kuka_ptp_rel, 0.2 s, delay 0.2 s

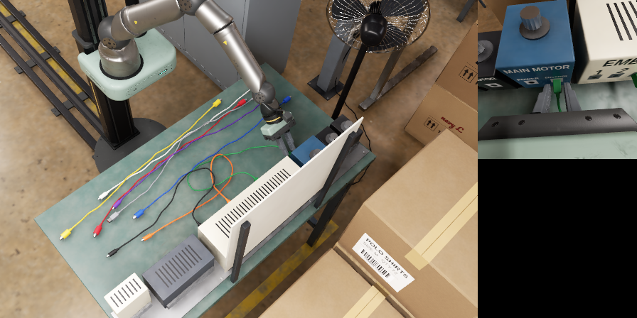R joints -33 45 -21 88 -8 9 30, 742 192 968, 68 0 -74, 0 -100 0, 23. Torso joints 542. Camera 1180 -584 2336, -33 39 -86, 68 73 7

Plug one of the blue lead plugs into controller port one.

PTP_REL {A1 -5.98, A2 -0.93, A3 -9.01, A4 3.61, A5 1.81, A6 2.39, A7 6.68}
GRIP(25.9)
